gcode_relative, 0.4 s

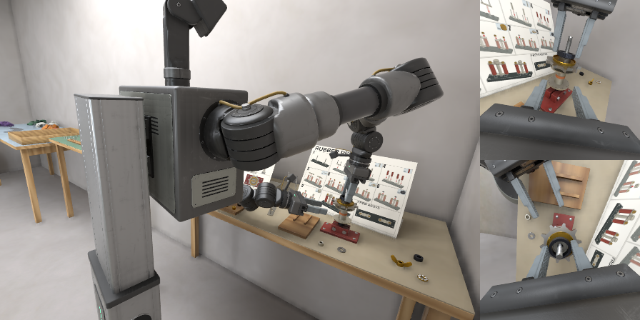R 577 -244 154, -8 11 -99, 80 61 0, 42. L 517 -184 101, 72 -67 -17, -68 -73 0, 50. Base. Camera -235 -571 488, 64 72 -27, 76 -65 5

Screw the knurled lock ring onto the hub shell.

T1 G91 G1 X-1.4 Y2.1 Z-2.7 A-4.8 B-3.8 C0.1 S31.0
